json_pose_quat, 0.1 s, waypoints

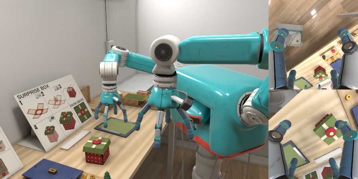R 463 -104 186, 1 0 -100, 82 -57 0, 117, tips 0 -65 123, 64 0 123, 0 65 123, -65 0 123. L 425 291 318, 1 1 -100, 64 77 1, 126, tips 0 70 123, 71 0 123, 0 -71 123, -71 0 123. Base. Camera 689 767 613, -34 -89 -31, -93 36 -1
{"right": {"position": [0.463, -0.104, 0.186], "rotation": [0.001, 0.886, 0.464, 0.002], "gripper": 0.117, "thumb": [0.000, -0.065, 0.123], "index": [0.064, 0.000, 0.123], "middle": [0.000, 0.065, 0.123], "ring": [-0.065, 0.000, 0.123]}, "left": {"position": [0.425, 0.291, 0.318], "rotation": [0.004, 0.339, 0.941, 0.004], "gripper": 0.126, "thumb": [0.000, 0.070, 0.123], "index": [0.071, 0.000, 0.123], "middle": [0.000, -0.071, 0.123], "ring": [-0.071, 0.000, 0.123]}, "base": [0.000, 0.000, 0.000]}

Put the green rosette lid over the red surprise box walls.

{"right": {"position": [0.462, -0.104, 0.187], "rotation": [-0.003, 0.886, 0.464, 0.002], "index": [0.065, 0.000, 0.123]}, "left": {"rotation": [0.004, 0.343, 0.939, 0.003], "thumb": [0.000, 0.070, 0.124], "middle": [0.000, -0.070, 0.123]}, "base": [0.000, 0.000, -0.001]}
